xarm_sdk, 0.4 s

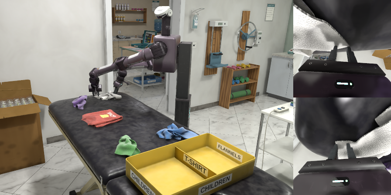R 525 -105 859, 35 -1 -94, 3 100 0, 28. L 677 -18 858, 23 -56 -80, 92 38 -1, 31. Base. Camera -320 2077 1576, 23 -92 -31, -97 -25 2
right.set_servo_cartesian([525.2, -104.7, 858.6, 179.9, 20.2, 178.1])
right.set_gripper_position(216)
left.set_servo_cartesian([677.5, -17.6, 858.2, -179.6, 37.3, 112.8])
left.set_gripper_position(236)
base.move(0.0, 0.0, 0.0)

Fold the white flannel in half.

right.set_servo_cartesian([525.6, -105.0, 857.6, 179.8, 20.2, 178.0])
left.set_servo_cartesian([678.9, -15.7, 856.6, -179.7, 37.2, 113.2])
base.move(0.0, -0.1, 0.0)
